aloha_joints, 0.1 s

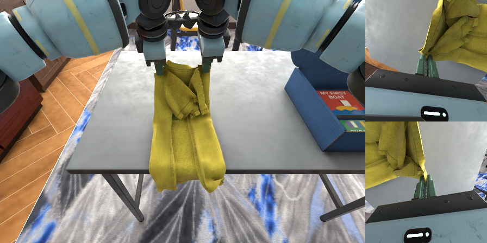R joints 131 10 -89 60 84 -86 -45, 686 -68 136, 27 0 -96, 96 8 27, 5. L joints 128 11 -84 64 78 -89 -34, 677 65 134, 27 0 -96, -96 -7 -27, 4. Torso joints 304. Base. Head 0 49. Camera 224 0 422, 66 0 -75, 0 -100 0
[2.239, 0.200, -1.461, 1.114, 1.367, -1.547, -0.595, 0.04, 2.293, 0.178, -1.559, 1.042, 1.459, -1.493, -0.780, 0.04, 0.304, 0.000, 0.000, 0.000, -0.002, 0.852]

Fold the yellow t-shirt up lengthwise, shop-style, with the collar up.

[2.238, 0.198, -1.462, 1.110, 1.356, -1.537, -0.597, 0.02, 2.292, 0.176, -1.560, 1.037, 1.449, -1.483, -0.782, 0.02, 0.304, 0.000, 0.000, 0.000, -0.002, 0.852]
